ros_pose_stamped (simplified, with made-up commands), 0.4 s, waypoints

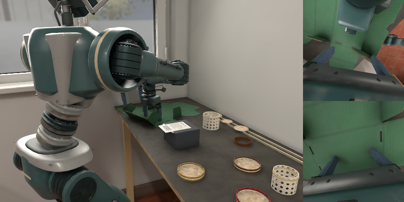R 499 46 16, 12 -1 -99, -14 -99 0, 100. L 486 169 86, 7 -8 -99, -99 11 -8, 110. Base. Camera -416 -701 454, 74 61 -29, 63 -78 -2
right_pose: {position: {x: 0.4995, y: 0.0459, z: 0.0157}, orientation: {x: 0.996, y: -0.068, z: 0.060, w: 0.003}}
right_gripper: {position: 0.1002}
left_pose: {position: {x: 0.4857, y: 0.1694, z: 0.0864}, orientation: {x: 0.666, y: -0.744, z: 0.054, w: 0.001}}
left_gripper: {position: 0.1100}
base: {forward: 0.0000, left: 0.0000, turn_left: 0.000}

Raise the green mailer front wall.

right_pose: {position: {x: 0.4973, y: 0.0447, z: -0.0002}, orientation: {x: 0.996, y: -0.066, z: 0.054, w: 0.000}}
right_gripper: {position: 0.1003}
left_pose: {position: {x: 0.5182, y: 0.1674, z: 0.0801}, orientation: {x: 0.668, y: -0.740, z: 0.072, w: -0.017}}
